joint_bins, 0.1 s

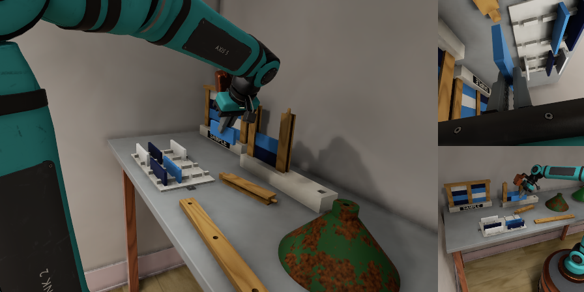R joints -4 -10 113 35 64 -75, 595 153 171, 22 53 -82, -92 39 0, 8. Base. Camera -67 -318 371, 77 57 -30, 60 -80 5

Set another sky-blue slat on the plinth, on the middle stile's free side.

136 130 121 128 136 124 0 128 128 128
